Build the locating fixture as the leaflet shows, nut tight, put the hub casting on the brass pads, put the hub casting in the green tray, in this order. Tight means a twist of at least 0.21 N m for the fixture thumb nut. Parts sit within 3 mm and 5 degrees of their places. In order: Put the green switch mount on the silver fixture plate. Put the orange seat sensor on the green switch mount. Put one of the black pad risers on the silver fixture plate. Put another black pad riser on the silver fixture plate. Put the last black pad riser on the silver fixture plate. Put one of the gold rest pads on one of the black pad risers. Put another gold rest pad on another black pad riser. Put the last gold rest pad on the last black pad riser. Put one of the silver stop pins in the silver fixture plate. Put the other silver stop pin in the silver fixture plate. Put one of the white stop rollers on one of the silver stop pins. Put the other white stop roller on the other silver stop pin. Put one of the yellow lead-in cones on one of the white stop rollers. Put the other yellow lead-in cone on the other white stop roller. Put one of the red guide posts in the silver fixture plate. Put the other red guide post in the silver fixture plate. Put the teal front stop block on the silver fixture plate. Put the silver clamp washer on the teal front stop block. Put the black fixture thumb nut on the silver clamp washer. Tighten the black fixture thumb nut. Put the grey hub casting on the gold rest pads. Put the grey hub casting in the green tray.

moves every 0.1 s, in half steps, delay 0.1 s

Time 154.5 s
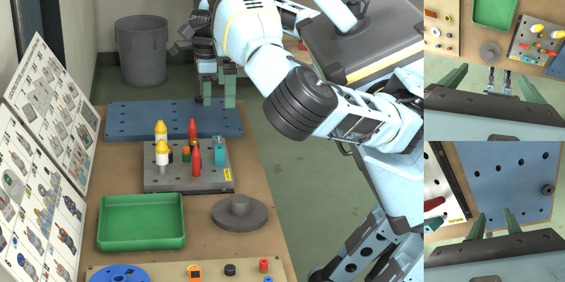C527 R500699688500600500491500600040e535650755 L512647580500600500492500600110e540622515

R486514606e569514545
R484514601e561510534
R487518590
R489520563
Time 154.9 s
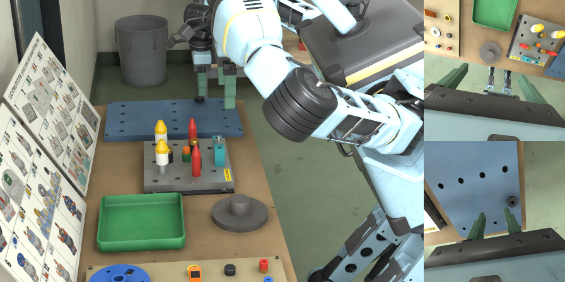C527 R496702710500600500491500600040e549653765 L512647580500600500492500600110e540622515

R495522535
R498512513
hold
hold
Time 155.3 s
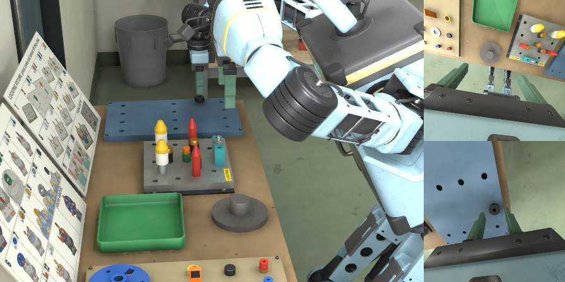C527 R495705720500600500491500600040e554654767 L512647580500600500492500600110e540622515

hold
hold
R500514500
R500528500
R500534500
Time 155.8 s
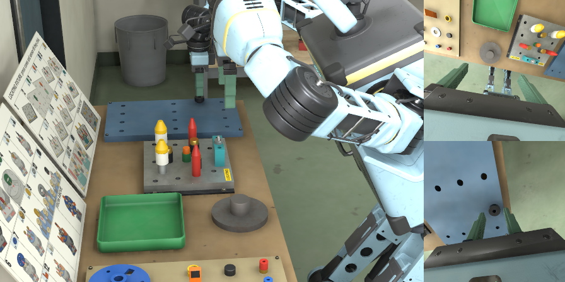C527 R495707720500600501491499600040e554655767 L512647580500600500492500600110e540622515

R500532500
R500522500
R500514500
hold
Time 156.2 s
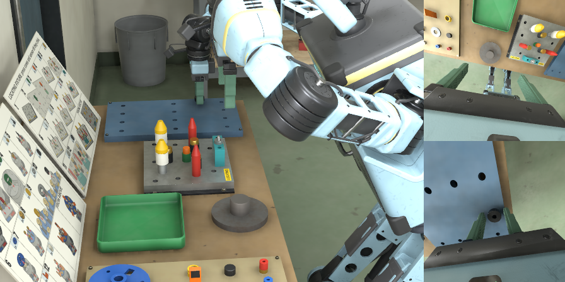C527 R495713720500600501491499600040e554656767 L512647580500600500492500600110e540622515

hold
R500500500500500500460
hold
hold
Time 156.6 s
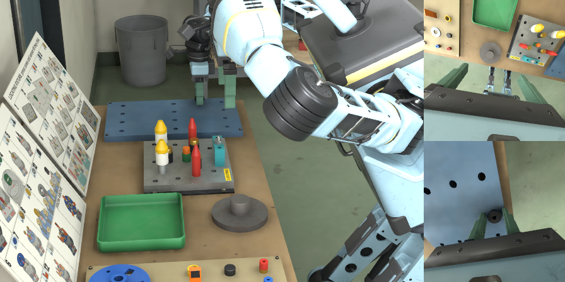C527 R495714720500600501491499600029e554656767 L512647580500600500492500600110e540622515

hold
R500496500
R501484491500498500500
R503472478500494500500
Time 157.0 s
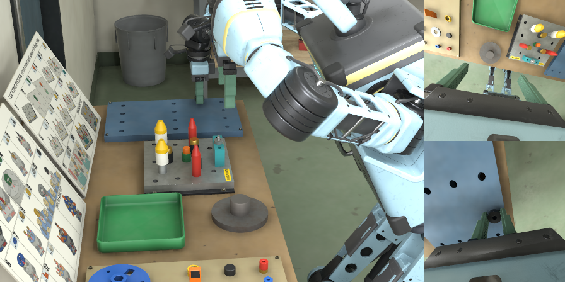C527 R495713720500600501491499600027e554656767 L512647580500600500492500600110e540622515

R507468451500484500500
R510468425500474500500
R513474410500468500500e445484470
R515478404500466500500
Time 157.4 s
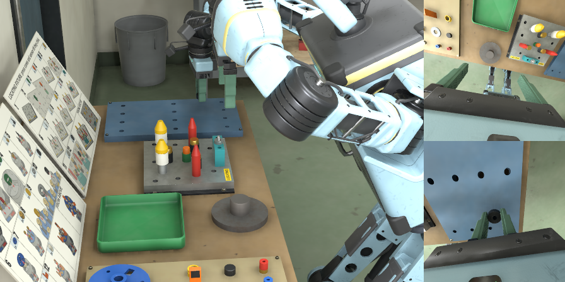C527 R497706707500600501477499597027e549655765 L512647580500600500492500600110e540622515

R514480401500466500500
R514482401498466499500
R513480403498466499500e436482449
R515480404500464500500
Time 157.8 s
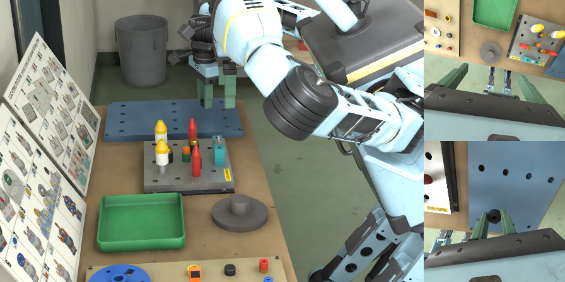C527 R500702686500600501453499588027e535652756 L512647580500600500492500600110e540622515

R514480401500464500500
R514480401500466500500
R513480403500466500500
R512478401500466500500e447482418
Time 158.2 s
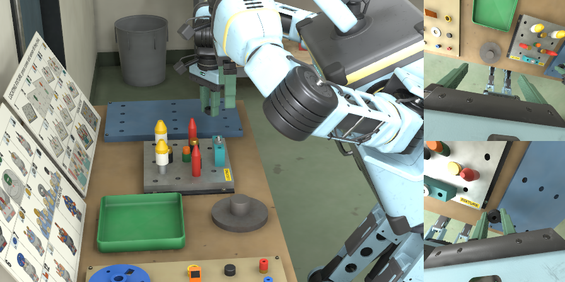C527 R503698665500600501431499572027e521649741 L512647580500600500492500600110e540622515

R514480401498466499500e453480412
R516482402500466500500e459484411
R513484407499470502500e467484410
R511488416499472502500
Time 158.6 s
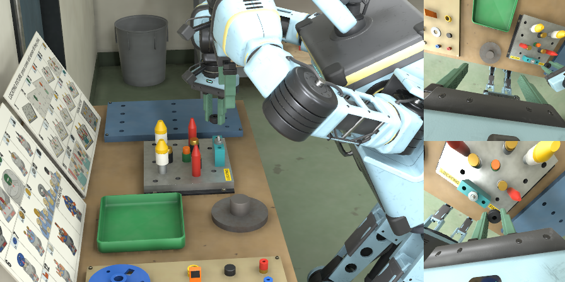C527 R506694643500600502415499552027e510645721 L512647580500600500492500600110e540622515

R509500441500480500500
R506512466498488499500
R502508487
R499502497
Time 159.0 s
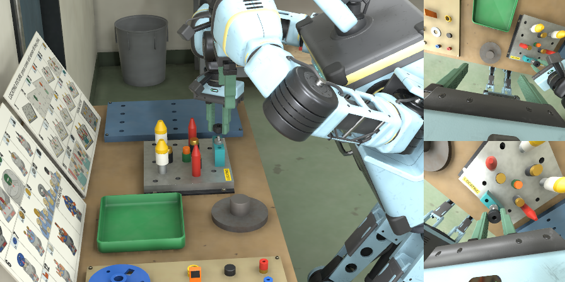C527 R507694632500600501409499541027e506644708 L512647580500600500492500600110e540622515

hold
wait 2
R500502500
R500506500
R500510500
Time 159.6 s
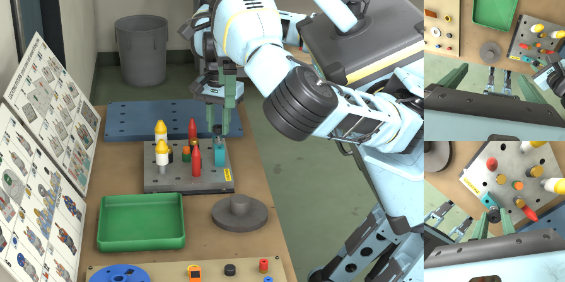C527 R507694632499600500409499541027e506645708 L512647580500600500492500600110e540622515

R500512500
R500512500
R500510500
R500510500
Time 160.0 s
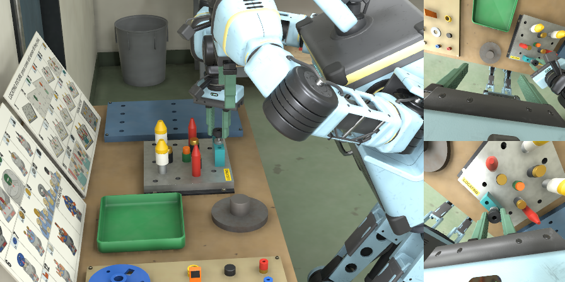C527 R507697632500600500409499541027e506646708 L512647580500600500492500600110e540622515

hold
R500500500
hold
hold
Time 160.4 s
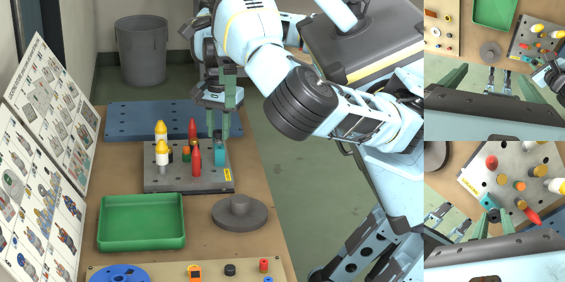C527 R507698632500600501409499541027e506646708 L512647580500600500492500600110e540622515

hold
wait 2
R500500500499544502500
R500500500499590502500
R500500500500608500500
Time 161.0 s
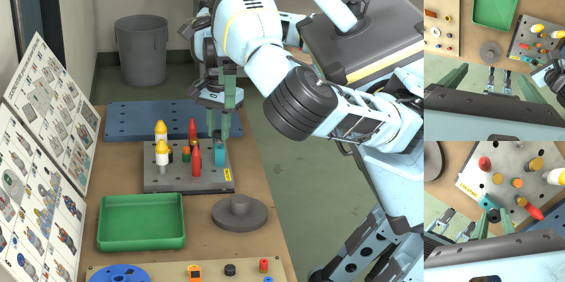C527 R507698632499600500420499560027e506646708 L512647580500600500492500600110e540622515

R500500500500608500500e502486501
R500500500499608502500
R500500500500608500500
R500500500498608499500
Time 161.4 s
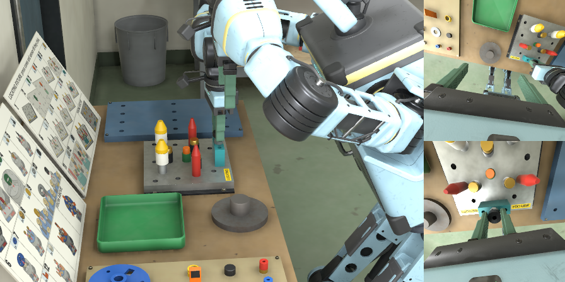C527 R507698632499600501489499599027e506644708 L512647580500600500492500600110e540622515

R501500498497608501500e503486499
R501500498497610501500
R499500497497610501500
R499500497497608501500e503486499
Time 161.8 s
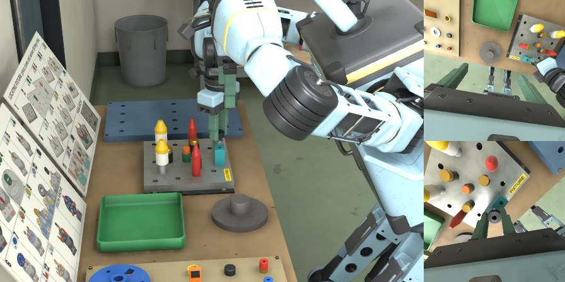C527 R507698632499600501566500575027e507642708 L512647580500600500492500600110e540622515

R499500497497608501500
R499500497499608502500
R499500497499608502500
R499502497499608502500e503482499
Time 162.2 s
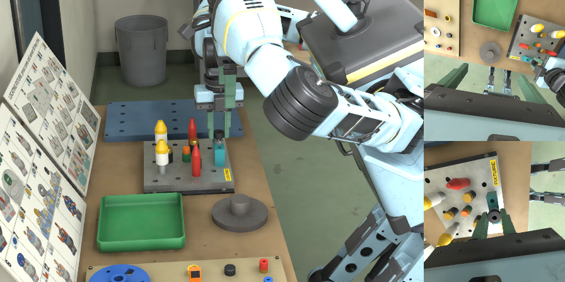C527 R508698632500600501600500504027e507639708 L512647580500600500492500600110e540622515

R498502496499610502500
R498500496498610503500
R497500498498608503500
R497500498499608502500e506478499
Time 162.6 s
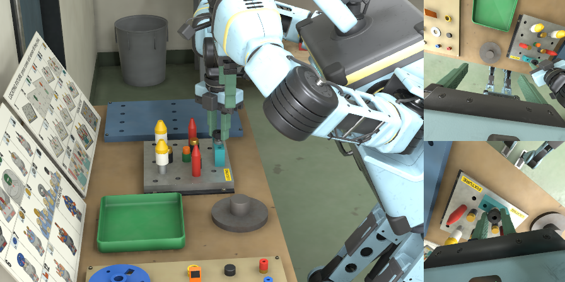C527 R508698632499600501571501430027e508636708 L512647580500600500492500600110e540622515

R497500498499610502500
R497502498499608502500
R497502498499608502500
R497502498499610502500
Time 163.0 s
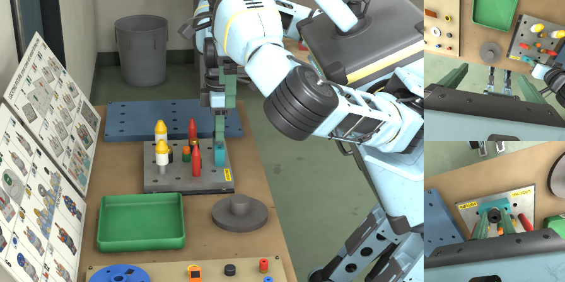C527 R508698632500600501498501400027e509632707 L512647580500600500492500600110e540622515

R497502498499610502500e508474496
R496502499499608502500
R496502499499600502500
R497502501499564502500
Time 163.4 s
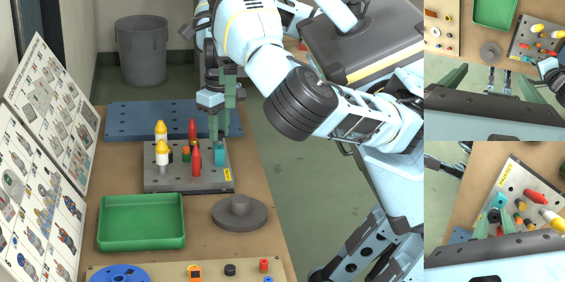C527 R508698632500600501426501433027e510627706 L512647580500600500492500600110e540622515

hold
R497500501499504502500
hold
R497502501499500502514
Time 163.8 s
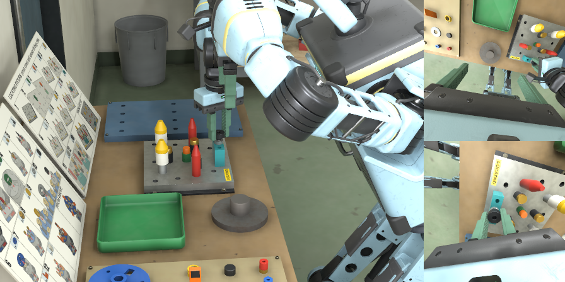C527 R508698632500600501414500448027e511626706 L512647580500600500492500600110e540622515

R497502501499496502509
R497502501499488502500
R500500500500452500500
R500500500502414501500
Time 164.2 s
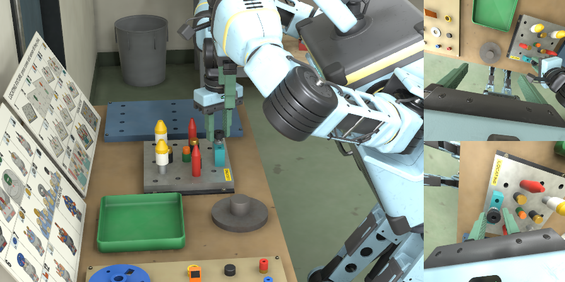C527 R507698632499600500419500441036e511626706 L511647580500600500492500600110e540622515

R498500499502398501500
R500500500500394500500e496514502
R500498500500394500500
R500500500500394500500
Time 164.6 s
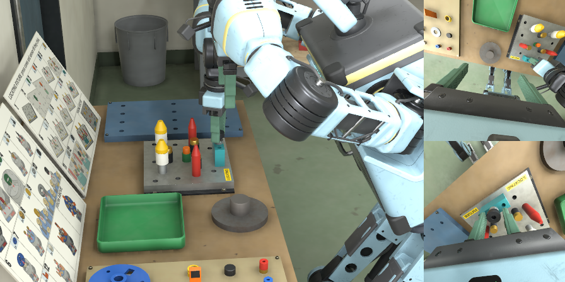C527 R507698632499600500482500402036e509630707 L512647580500600500492500600110e540622515

R500502500501394498500
R500500500502394501500
R500500500502394501500e497510501
R500500500502394501500
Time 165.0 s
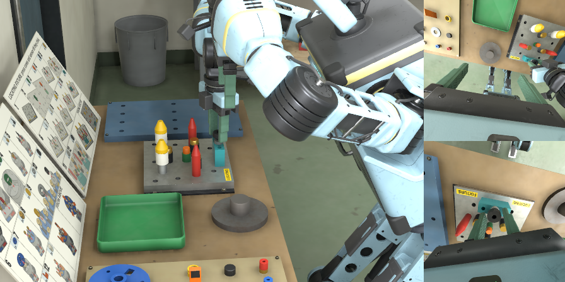C527 R507698632499600500558501419036e508635707 L511647580500600500492500600110e540622515

R501500498501396498500
R500500500501396498500
R500500500500394500500e498512503
R500500500500394500500
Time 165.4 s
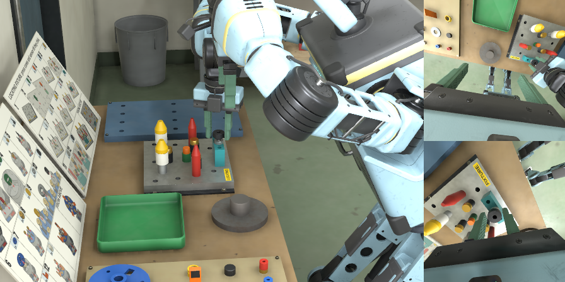C527 R507698632499600501599501484036e507638707 L512647580500600500492500600110e540622515

R500500500502394501500
R500500500502394501500
R500500500501394498500e499506502
R500500500501394498500
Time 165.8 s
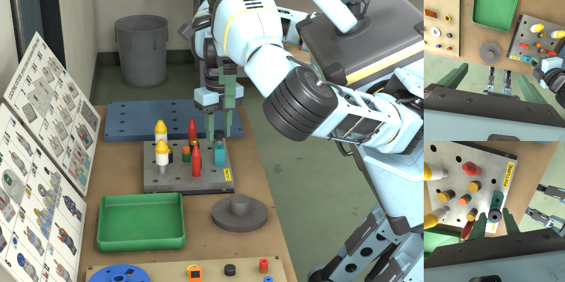C527 R507698631499600500580501560036e507641708 L512647580500600500492500600110e540622515

R500500500500394500500
R500502500500394500500
R500500500502396501500
R500500500502396501500e499506502
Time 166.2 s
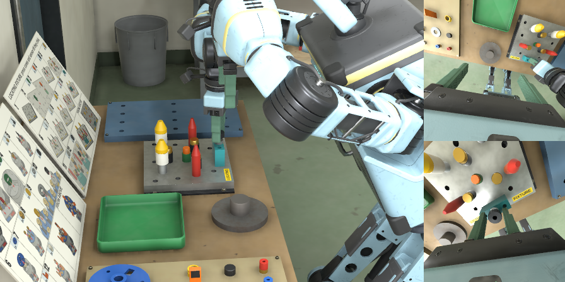C527 R507698632499600500513500599036e506644708 L512647580500600500492500600110e540622515

R500500500501394498500
R500500500503394499500
R500500500502394501500e499506502
R500500500500402500464
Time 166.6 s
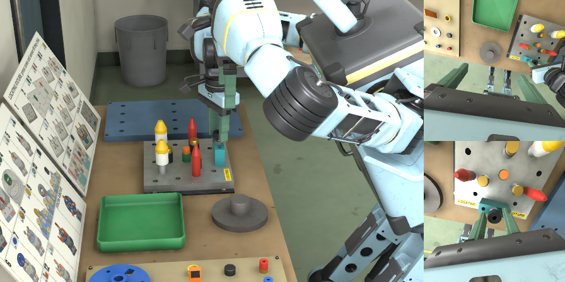C527 R507698632499600501438499579036e506646708 L512647580500600500492500600110e540622515

R500500500500436500500
R500500500500480500500
R500500500500538500500
R500500500500584500500
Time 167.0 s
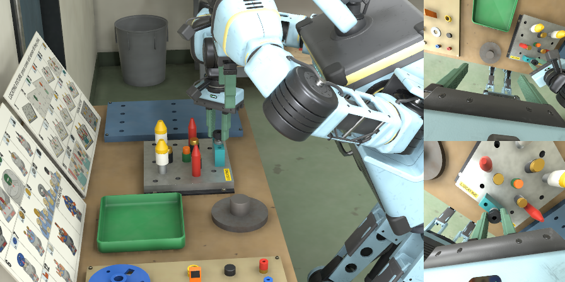C527 R507698632499600500416499554027e506647708 L512647580500600500492500600110e540622515

R500500500500604500500e502486501
R500500500500608500500
R500500500500608500500
R500500500497608501500
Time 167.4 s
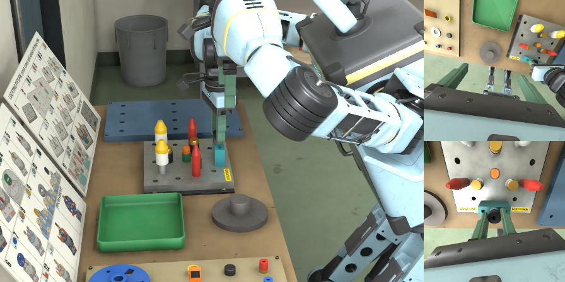C527 R507698632499600501477499597027e506645708 L512647580500600500492500600110e540622515

R501500498497608501500e503484502
R501500498499608502500
R501500498497608501500
R501500498497608501500
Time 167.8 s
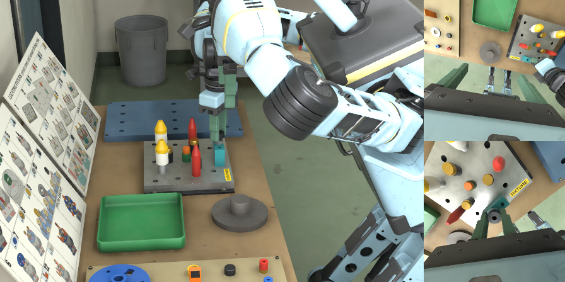C527 R507698632499600501555499583027e507642708 L512647580500600500492500600110e540622515

R499500497497608501500
R499500497497608501500e503486499
R499502497499608502500
R498502496499608502500
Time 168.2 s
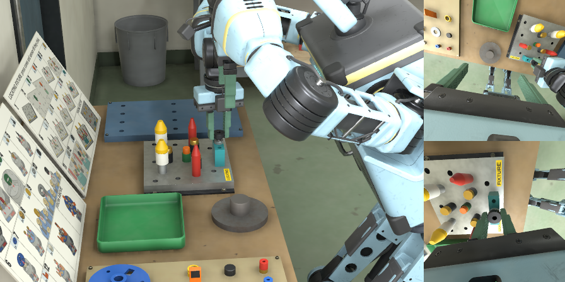C527 R507698632500600501599500517027e507640708 L512647580500600500492500600110e540622515

R498500496498608503500
R498500496498608503500e504480498
R498500496499608502500
R498502496499608502500
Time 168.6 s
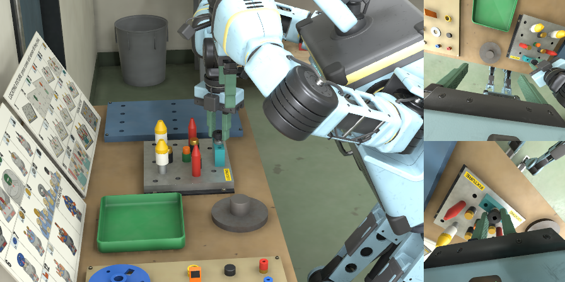C527 R508698632500600501580501440027e508637708 L512647580500600500492500600110e540622515

R497502498499608502500
R497502498499608502500e506476495
R497502498499608502500
R497502498499608502500
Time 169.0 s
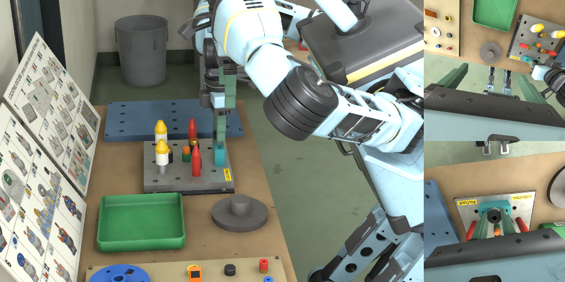C527 R508698632500600501512501401027e509633707 L512647580500600500492500600110e540622515

R496502499501608503500
R496502499499608502500
R496502499499608502500
R496502499499600502500e508476496
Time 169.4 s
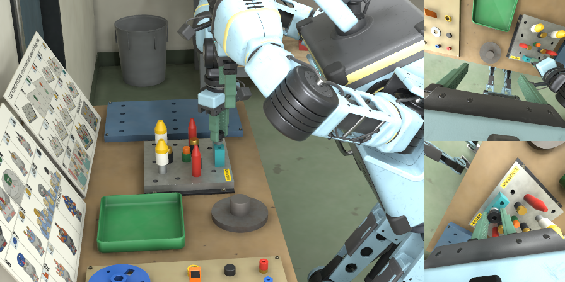C527 R508698632500600501436500423027e510629707 L512647580500600500492500600110e540622515

R496502499499564502500
hold
hold
hold
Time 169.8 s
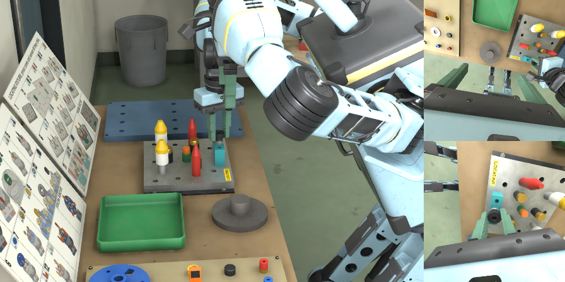C527 R508698632500600501412500453027e511626706 L512647580500600500492500600110e540622515

R500500500500500500500
hold
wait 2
R497500501500496500514
R497500501501486503509
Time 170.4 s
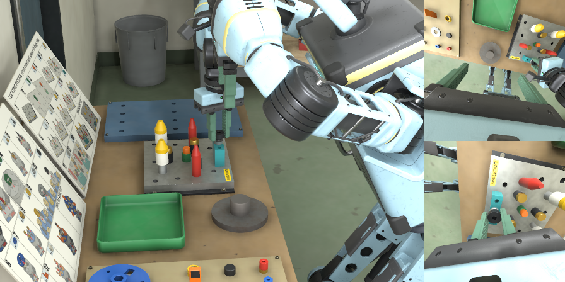C527 R508698632500600501412500453027e511626706 L512647580500600500492500600110e540622515

R497502501501452503500
R500502500500414500500
R500500500501398498500
R500500500500396500500e495518504
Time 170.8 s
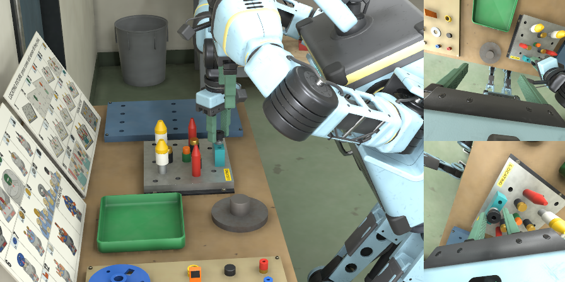C527 R507698632499600501441500419036e510628706 L512647580500600500492500600110e540622515

R500500500500394500500
R500500500502394501500
R500500500502394501500e496514502
R500500500500394500500
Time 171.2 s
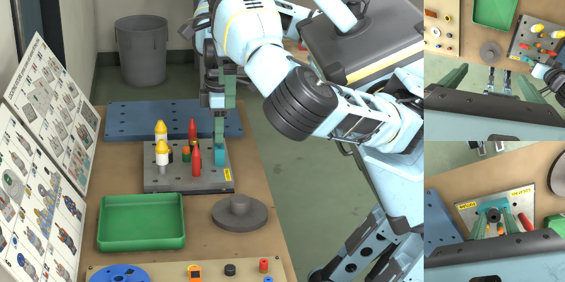C527 R507698631499600501516501401036e509633707 L512647580500600500492500600110e540622515

R500500500501394498500
R500500500502394501500e496514499
R500500500500394500500
R500500500500394500500
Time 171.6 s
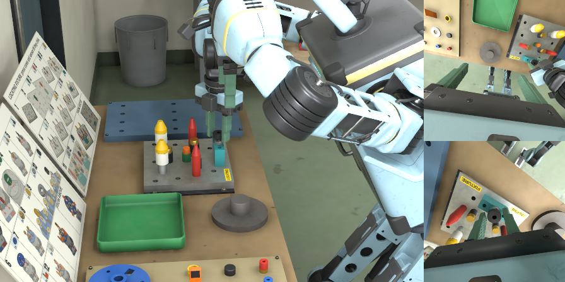C527 R507698632499600501582501443036e508636707 L512647580500600500492500600110e540622515

R500502500503396499500e497512498
R500500500502396501500
R500500500500394500500
R500502500501394498500e497514501
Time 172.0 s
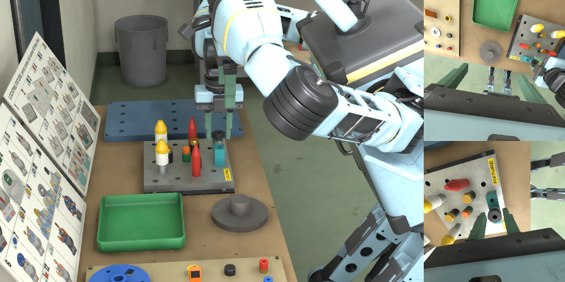C527 R507698632499600501598501519036e507639708 L512647580500600500492500600110e540622515

R500498500501394498500
R500500500500394500500
R500500500502394501500e498508499
R500500500502394501500
